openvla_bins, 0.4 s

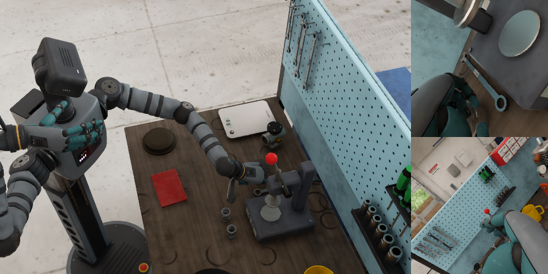R -308 -54 1142, 55 -53 65, 83 46 -33, 96, tips 15 -12 123, 21 106 124, 4 106 125, -13 107 122, -28 104 102. L 171 168 1697, 1 30 95, -100 2 1, 13, tips 18 -27 107, 18 -66 108, 6 -43 74, -10 -40 66, -22 -39 60. Camera 1481, -2 -63 -77

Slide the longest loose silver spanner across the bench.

128 128 128 128 128 128 255 128 128 128 128 128 128 128 128 128 128 128 128 128 128 128 128 137 137 124 125 126 34 128 128 128 128 128 128 128 128 128 128 128 128 128 128 128
